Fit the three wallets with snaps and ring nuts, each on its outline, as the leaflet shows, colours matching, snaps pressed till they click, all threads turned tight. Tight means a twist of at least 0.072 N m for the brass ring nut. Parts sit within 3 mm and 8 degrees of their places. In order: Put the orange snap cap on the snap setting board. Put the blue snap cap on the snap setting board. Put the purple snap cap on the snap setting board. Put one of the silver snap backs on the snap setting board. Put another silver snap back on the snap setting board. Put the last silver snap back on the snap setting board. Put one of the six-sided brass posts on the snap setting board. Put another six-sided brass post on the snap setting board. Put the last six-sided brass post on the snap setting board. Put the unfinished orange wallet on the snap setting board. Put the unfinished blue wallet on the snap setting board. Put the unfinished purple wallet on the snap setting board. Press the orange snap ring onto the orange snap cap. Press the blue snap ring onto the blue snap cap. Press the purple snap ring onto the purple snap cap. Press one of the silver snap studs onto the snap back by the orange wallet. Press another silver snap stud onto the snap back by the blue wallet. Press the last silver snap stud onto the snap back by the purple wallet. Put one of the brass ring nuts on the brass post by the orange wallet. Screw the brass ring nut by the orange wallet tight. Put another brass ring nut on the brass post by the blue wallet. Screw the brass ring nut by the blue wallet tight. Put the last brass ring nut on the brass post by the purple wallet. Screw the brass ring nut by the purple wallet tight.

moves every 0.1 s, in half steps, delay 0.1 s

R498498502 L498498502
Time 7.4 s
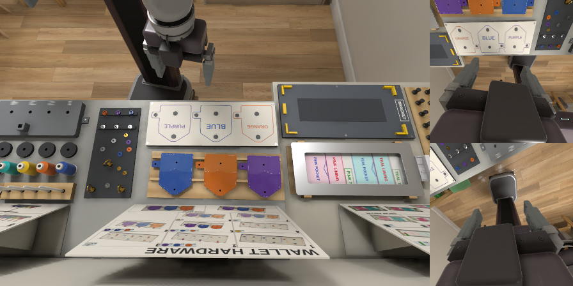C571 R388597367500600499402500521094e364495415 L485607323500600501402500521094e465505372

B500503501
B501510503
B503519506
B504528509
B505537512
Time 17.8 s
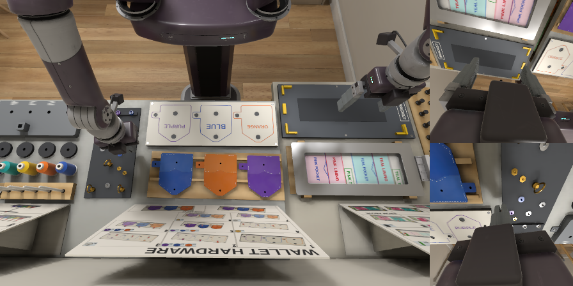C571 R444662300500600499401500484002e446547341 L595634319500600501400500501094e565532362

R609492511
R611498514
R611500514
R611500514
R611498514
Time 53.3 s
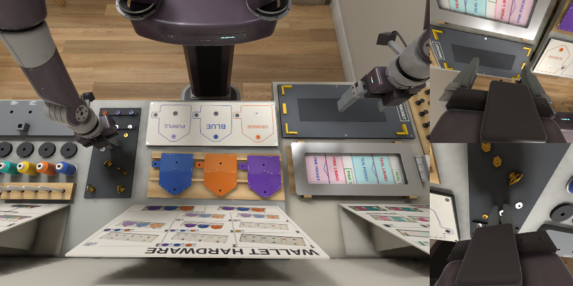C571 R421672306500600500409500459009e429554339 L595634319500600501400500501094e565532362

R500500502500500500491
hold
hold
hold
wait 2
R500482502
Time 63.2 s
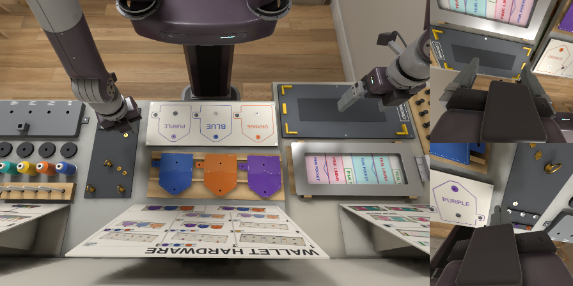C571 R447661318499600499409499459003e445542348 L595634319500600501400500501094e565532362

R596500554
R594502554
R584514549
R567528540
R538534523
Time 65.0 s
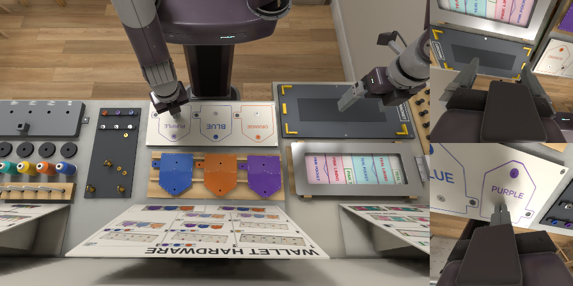C571 R470669330500600499409500459003e463545349 L595634319499600501400499501094e565532362

R498508502
R498508504
R498506504
R498506502
hold
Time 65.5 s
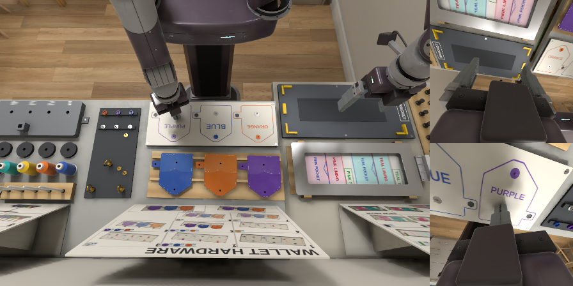C571 R470671330500600499409500459003e463547348 L595634319499600501400499501094e565532362

hold
R498498502
hold
hold
hold
R500500502500500500510
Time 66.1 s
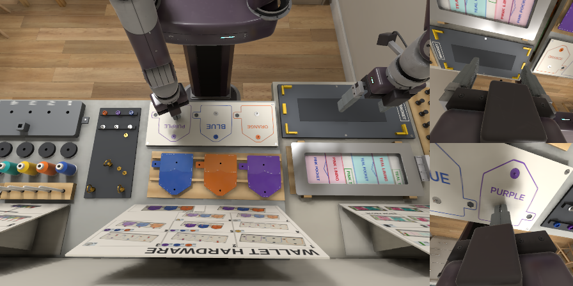C571 R470671330500600499409500459003e463547348 L595634319499600501400499501094e565532362

R498500502500500500507
hold
R498498502
R500492502
R498476502
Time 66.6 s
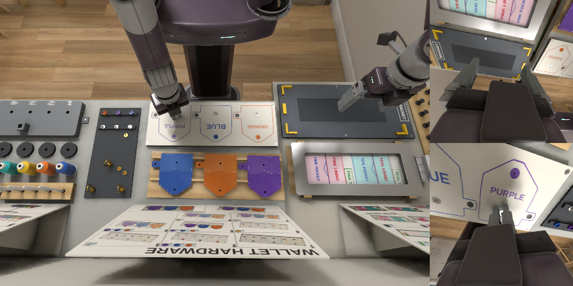C571 R470671330500600499409500459009e463546348 L595634319499600501400499501094e565532362

R484462495500504500500
R455454482500512500500
R428458470500524500500
R409474460500538500500
R399488455500548500500
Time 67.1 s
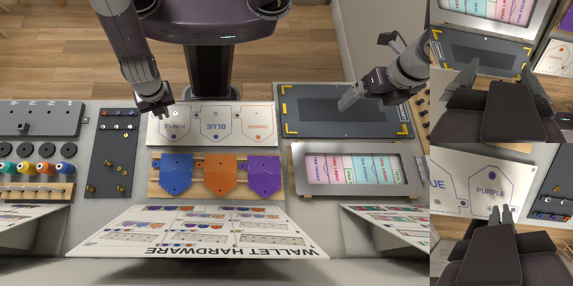C571 R456661324501600499403500475009e452540351 L595634319499600501400499501094e565532362

R395498455500552502500
R397500457500548502500
R405498460500536502500
R423502467500524502500
R453510482
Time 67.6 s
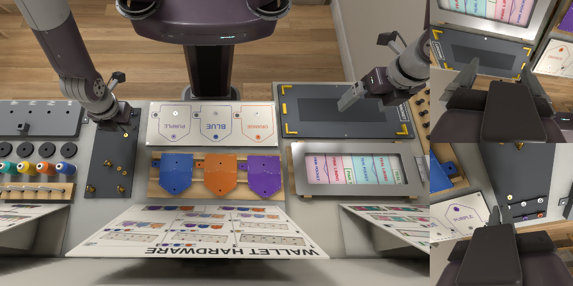C571 R431661312501600500401501512009e437543347 L595634319499600501400499501094e565532362

R480514494
R494510499
R498502500
hold
hold
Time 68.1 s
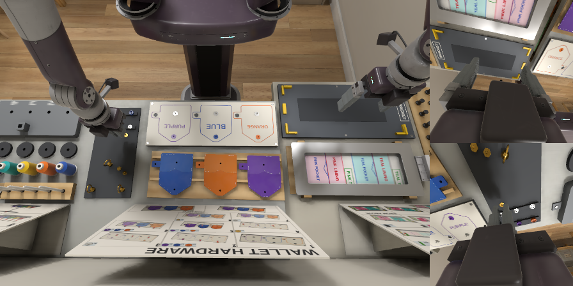C571 R429663311500600499401500513009e435545345 L595634319499600501400499501094e565532362

R500516502500502500500
R500530502
R500534500
R498528502
R498522502
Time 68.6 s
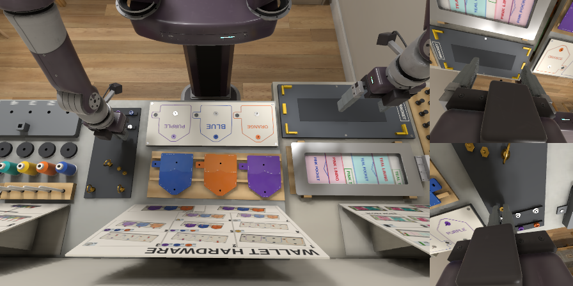C571 R429670311500600500401500513009e434550342 L595634318500600501400499501094e565532362

R500514504
R500508502
R500504502
hold
hold
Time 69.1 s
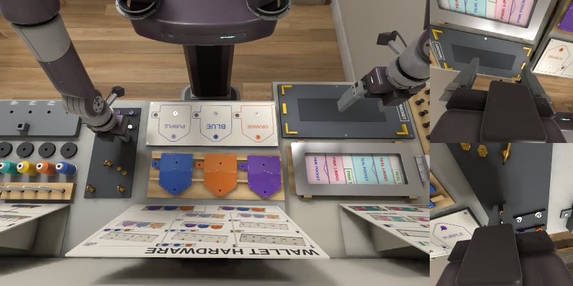C571 R429672311500600499401500513009e434552340 L595634319500600501400499501094e565532362

R500498502500500500491
hold
hold
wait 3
R500484502
R504468502
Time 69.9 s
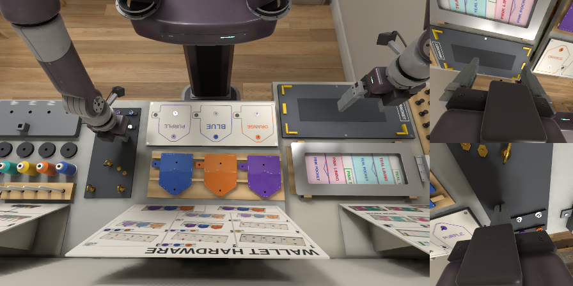C571 R429672311500600500401500513002e434551341 L595634319500600501400499501094e565532362

R528452506
R555448511
R579460517500498500500
R595478518500496500500
R601490519500494498500
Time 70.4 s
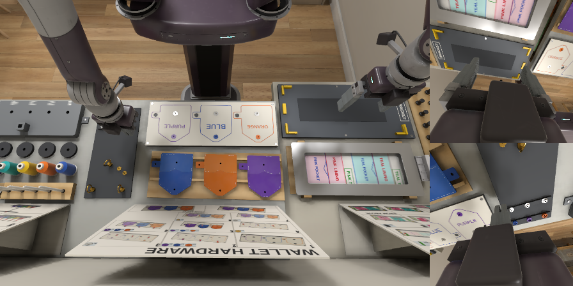C571 R442661314499600499401499513002e446542348 L595634319500600501400500501094e565532362

R601496519
R601500521500496498500
R601500521500496498500
R603500521500494498500
R603500521
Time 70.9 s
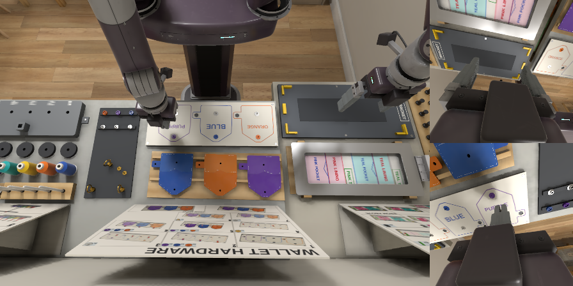C571 R470660318499600499400499509002e462542351 L595634319500600501400500501094e565532362

R601500521500496496500
R601500519500496496500
R601500519500494498500
R601498521
R603500521500496496500
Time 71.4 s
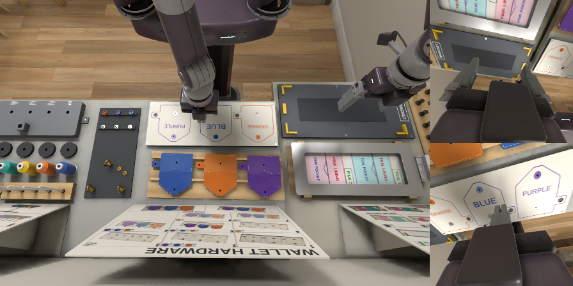C571 R497661323499600499400499504002e478545355 L595634319500600501400500501094e565532362

R601504521500496496500
R585516517500496498500
R567530514
R540534507
R514528503
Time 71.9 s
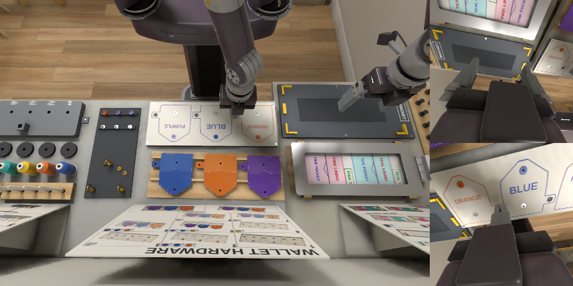C571 R520665328499600499400499501002e491552356 L595634319500600501400499501094e565532362

R500516502
hold
hold
hold
hold
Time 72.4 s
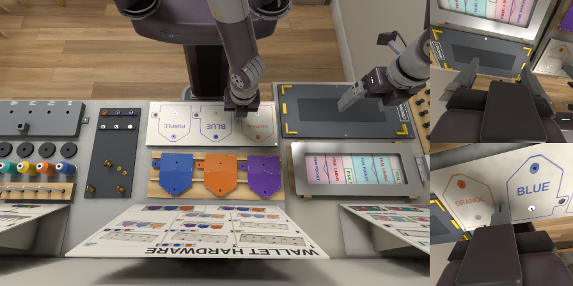C571 R520668328500600499400500501002e491554356 L595634319499600501400499501094e565532362

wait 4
R498502504500502498500
R497508506502506498500
R497510506
R498508504
R498506504
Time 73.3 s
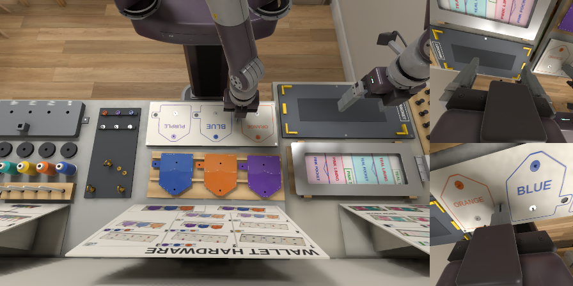C571 R520670328501600500400501504002e492555355 L595634319499600501400499501094e565532362

R498506502
hold
hold
hold
R500500502500500500510
R500500502498500500508
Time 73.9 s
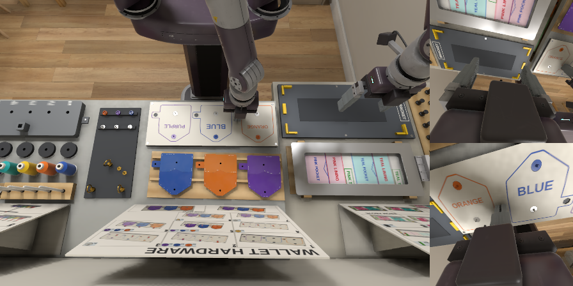C571 R520671328501600500400501504002e492556355 L595634319499600501400499501094e565532362

R498500502
R498500502500500500500
R498490502
R496474502
R483458492500498498500
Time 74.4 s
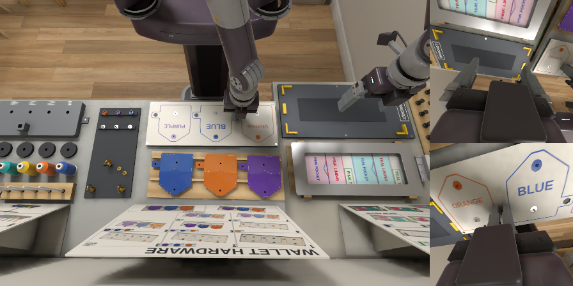C571 R520670328501600500400501504010e491554356 L595634319499600501400499501094e565532362

R456452478500496498500
R431460464500494500500
R414476454502490502500
R406490452502488502500
R406498450500488502500
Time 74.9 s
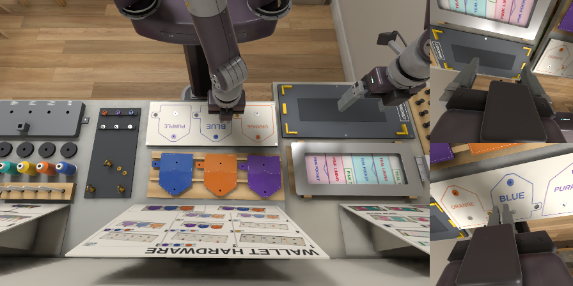C571 R505661320501600501400501498010e478547352 L595634319499600501400499501094e565532362

R406500452498488502500
R406500452498488502500
R404500450500488502500
R402500449500488502500
R404500450498488500500
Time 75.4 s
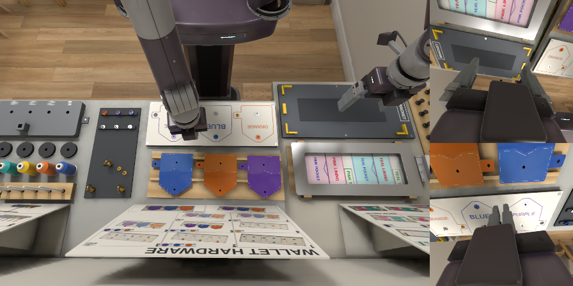C571 R480661306501600501401501487010e463548344 L595634319499600501400499501094e565532362

R404500450498488502500
R404498450498488502500
R404500450500488502500
R404500450500488502500
R404500450498488502500
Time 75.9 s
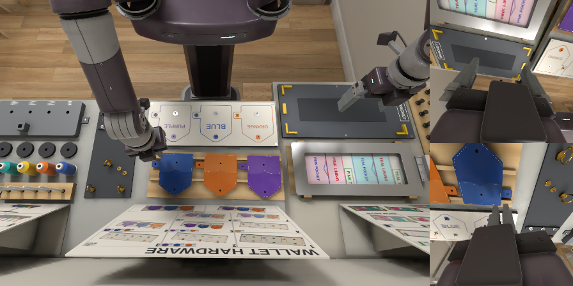C571 R454661292501600501403501475010e449553337 L595634319499600501400499501094e565532362

R410498452498490502500
R417500457498492502500
R436504468
R463512483
R485512493
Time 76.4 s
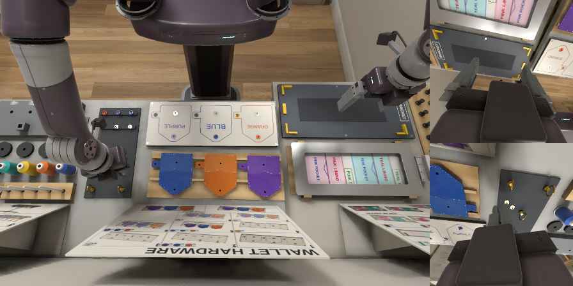C571 R434662281501600500405501469010e438559332 L595634319500600501400499501094e565532362

hold
R500500502
hold
hold
R498514502500502500500
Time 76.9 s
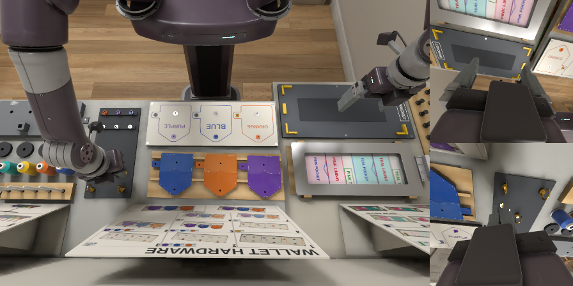C571 R433663280500600500405500469010e438560332 L595634319499600501400499501094e565532362

R498528504500504500500
R498532504
R500528502
R500520502
R500514504
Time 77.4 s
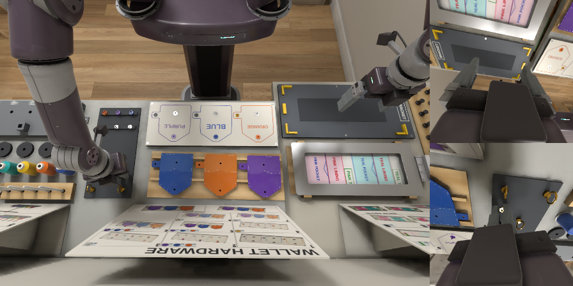C571 R433671280500600500404500471010e438565330 L595634319500600501400499501094e565532362

R500508502
R500504502
R500502502
hold
hold
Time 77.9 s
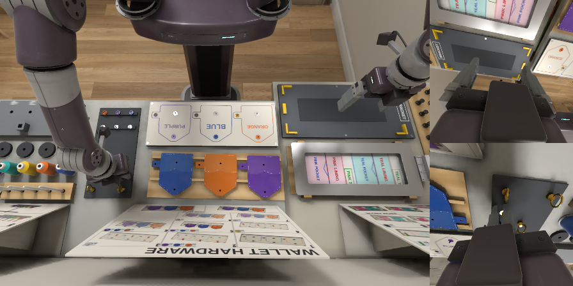C571 R433672280500600500404500470010e438566329 L595634319499600501400499501094e565532362

R498498502500500500490
hold
hold
hold
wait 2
R500484502
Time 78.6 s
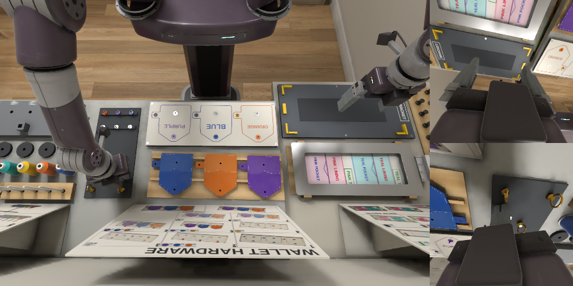C571 R433672280500600500404500470002e438566329 L595634319499600501400499501094e565532362

R503466506
R522452522
R545448540
R561458557
R572476568502502500500
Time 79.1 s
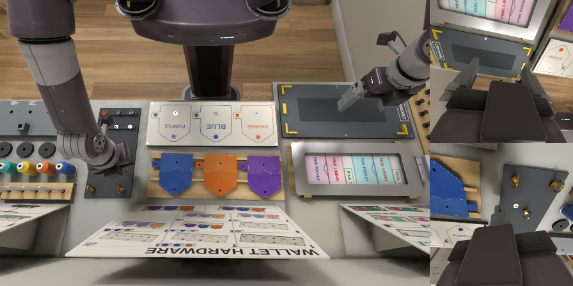C571 R441662288500600499404499471002e443554336 L595634319500600501400499501094e565532362

R576490571
R578496571502502498500
R578498573
R578498573500502498500
R578498573
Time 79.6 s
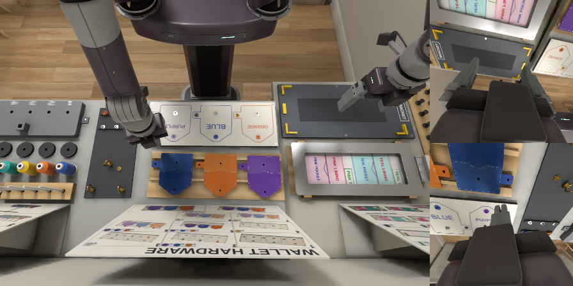C571 R465660308499600499404499473002e456545345 L595634319499600501400499501094e565532362

R578500575502502498500
R578502573
R574504571502502498500
R565516562e549500514 Le500502500
R552528551
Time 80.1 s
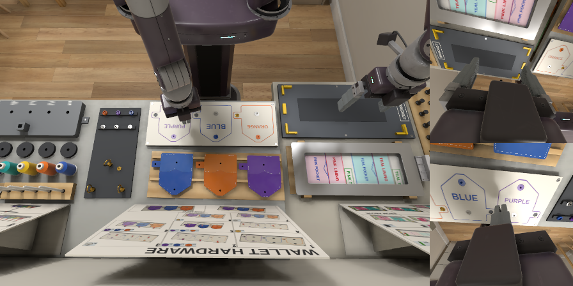C571 R484663326500600500403499474002e469543353 L595634319500600501400500501094e565533362

R529534531
R511530511
R500518502
hold
hold
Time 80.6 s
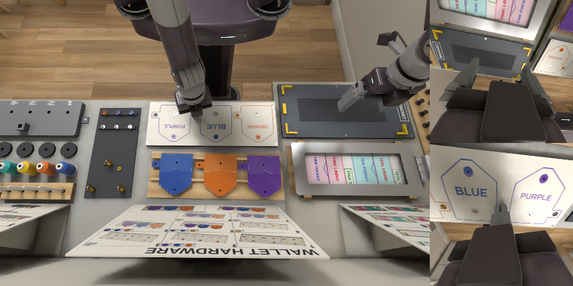C571 R487668328500600500403500474002e473547351 L595634318499600501400499501094e565533362

hold
R500498502
hold
hold
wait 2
R498502502498500500500
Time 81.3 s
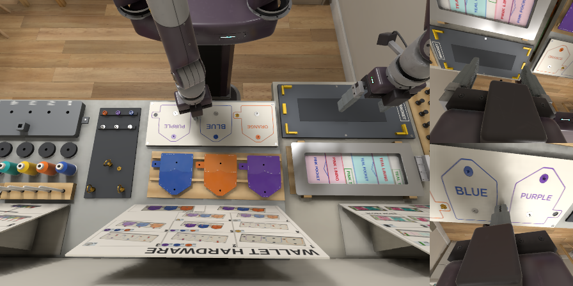C571 R487668328500600500403500474002e473547351 L595634319499600501400499501094e565533362

R500508504498498500500
R500510504
R498508502
R498508502
R498506502
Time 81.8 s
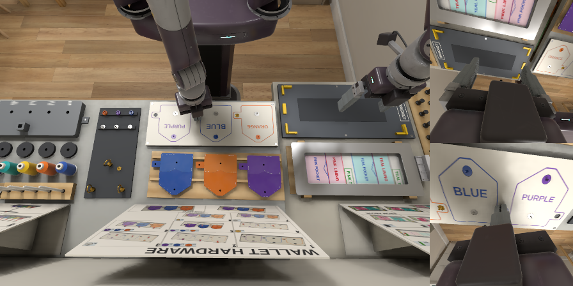C571 R487671329500600499404500473002e474548350 L595634319499600501400499501094e565533362

hold
R498500502
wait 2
R498500502500500500510
R498500502500500500508
hold
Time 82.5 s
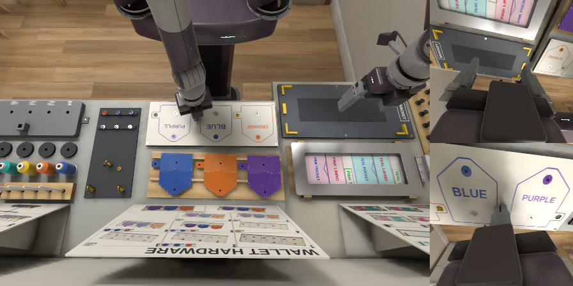C571 R487671329500600499404500473011e474549350 L595634319499600501400499501094e565533362

hold
R498490502
R498476502
R485462493498502500500
R462452475500504500500
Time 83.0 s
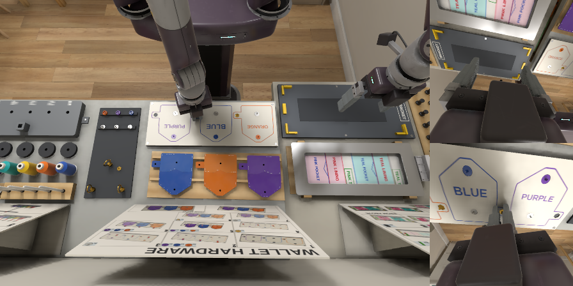C571 R487668328500600499404500473010e472545352 L595634319499600501400499501094e565533362

R441458457500506500500
R424476445500508500500
R417488441500510500500
R413496438500510502500
R415500438500510502500
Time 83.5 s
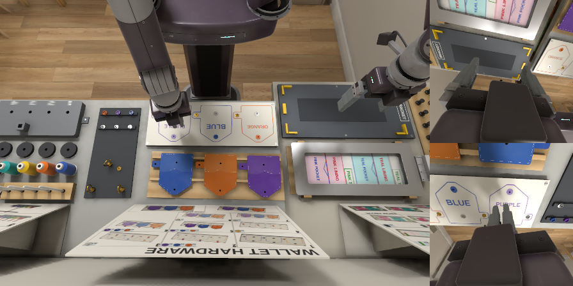C571 R467661313501600499402501481010e458543348 L595634318499600501400499501094e565533362

R415498438500510502500
R413498440498510502500
R413500438498512502500
R413500438500512502500
R413500438500510502500
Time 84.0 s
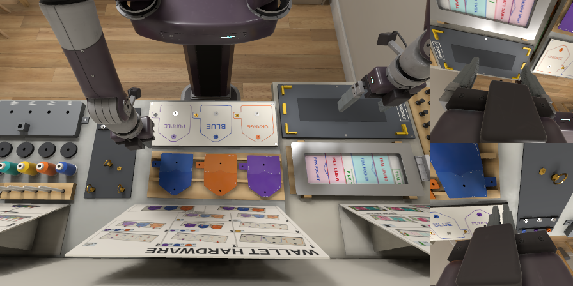C571 R446661298501600500401501490010e444549340 L595634319499600501400499501094e565532363

R419500443498508502500
R424498447498506502500
R443502461498504502500
R470512479
R489514493
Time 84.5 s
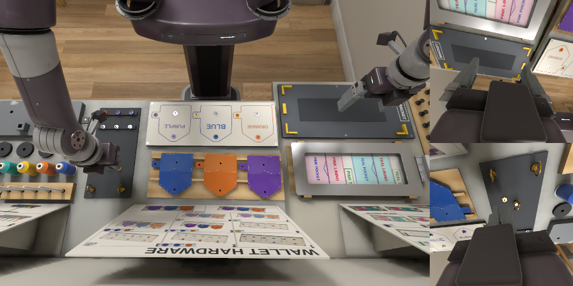C571 R428662284500600499400500496010e435556334 L595634319500600501400500501094e565532363

R496508500
hold
hold
hold
R500514500
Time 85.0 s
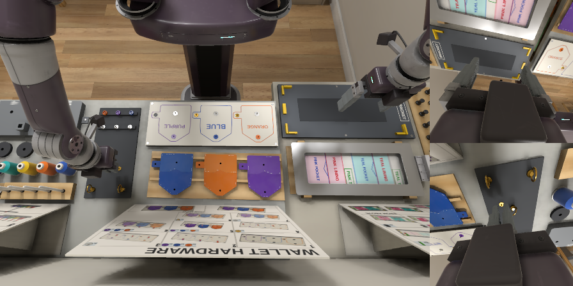C571 R427663284500600499400500496010e435557334 L595634319500600501400499501094e565532363

R502528498502502500500
R500532498
R500530500
R500522504
R500514504
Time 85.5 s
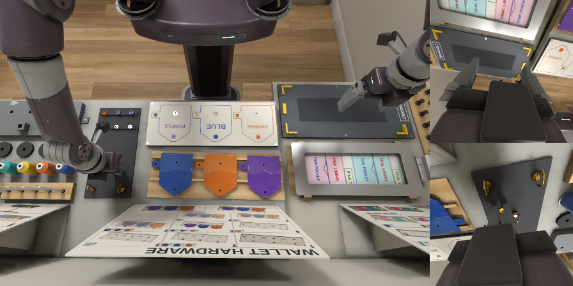C571 R428671284500600500400500497010e435563331 L595634318500600501400500501094e565532363

R498508502
hold
R500502502
R500500502500500500490
hold
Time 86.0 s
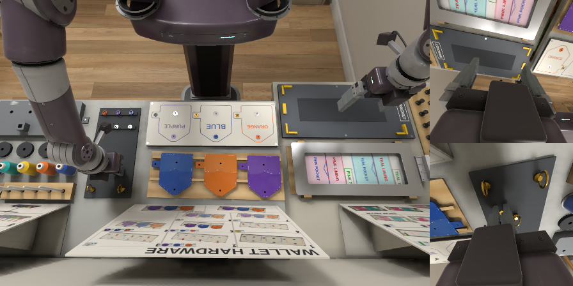C571 R428672284500600500400500497002e435564330 L595634319500600501400499501094e565532363

hold
hold
R500482502
R503466508
R515454531
R529454557500502500500
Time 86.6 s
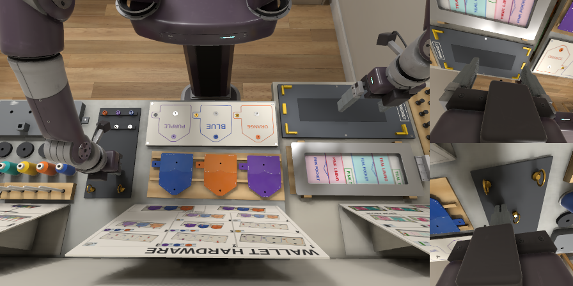C571 R429666286500600499400500497002e436558334 L595634318500600501400500501094e565532363

R541466578
R548482590502502498500
R550492595502504498500
R552496595
R552498595502502500500
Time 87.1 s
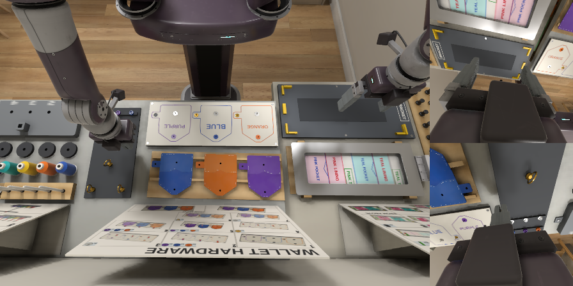C571 R440662306500600499400500499002e443545345 L595634319499600501400499501094e565533362

R550502595502502498500
R545510586502502498500
R536520571
R520526542
R507528517
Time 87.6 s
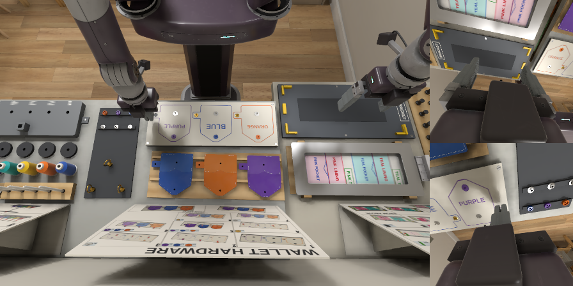C571 R452665328500600500400500501002e450542350 L595634319499600501400499501094e565533362

R502518504
hold
hold
hold
hold
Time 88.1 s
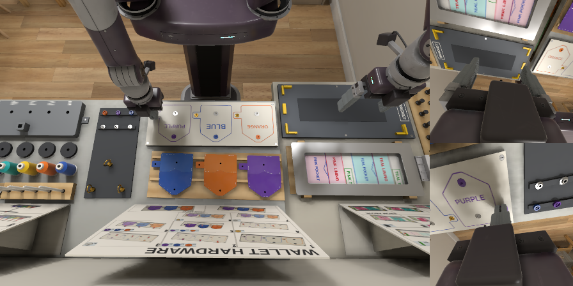C571 R453668329500600500400500501002e450544349 L595634319499600501400499501094e565533362

hold
hold
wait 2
R498504502498502500500
R496510504
R498512502
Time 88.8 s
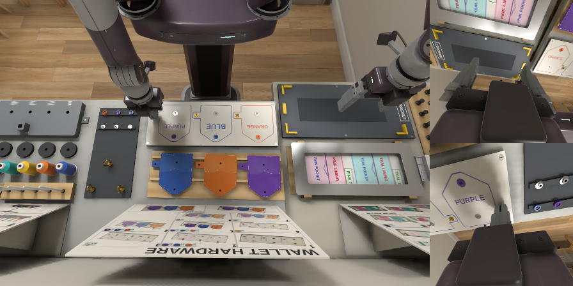C571 R452669329500600499400500501002e450545348 L595634319499600501400499501094e565533362

R498510502
R498506502
R500504502
R500504502
hold
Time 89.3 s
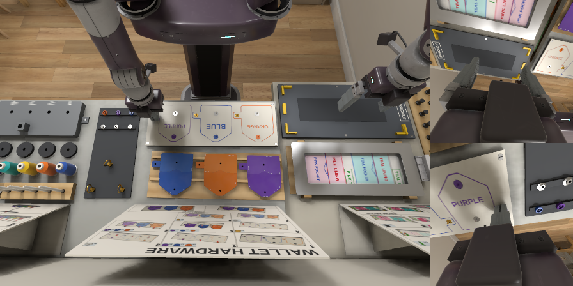C571 R452671329500600499400500501002e450547347 L595634319499600501400499501094e565533362

R498500502
hold
hold
R498500502500500500510
R498500502500500500508
hold
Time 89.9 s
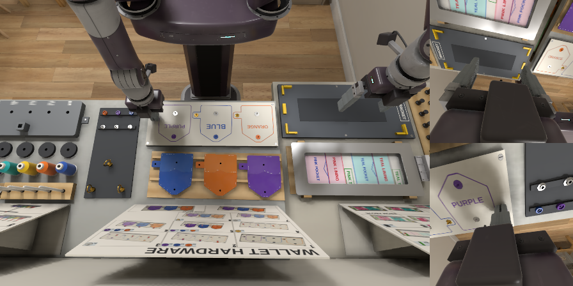C571 R452671329500600499400500501010e450547347 L595634319499600501400499501094e565533362

hold
R500492502
R500480502
R509466493498508500500
R522458474498524500500
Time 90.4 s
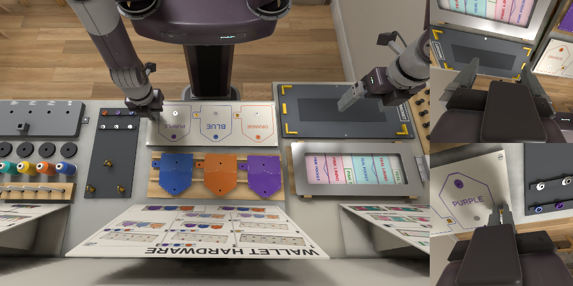C571 R453667328500600499400500504010e451544349 L595634319499600501400499501094e565533362

R540464455500544500518
R553480440500568498500
R560492435500582498500
R562498433500586498500
R562498431500586498500
